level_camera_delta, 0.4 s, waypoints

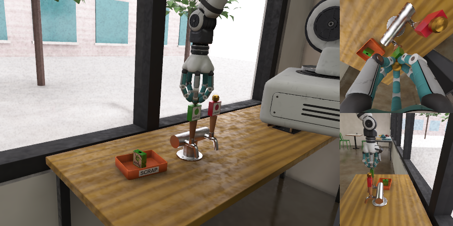R 102 209 915, 0 100 0, 49 0 -87, 20, tips 0 -17 146, 17 -5 146, 12 15 146, -10 15 147, -17 -5 146. Base. Camera 464, 2 28 96, 100 -7 0

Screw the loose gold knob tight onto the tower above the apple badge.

R500503500500500500485t500515492i479505488m483483486r513481486l520509487 B500500500
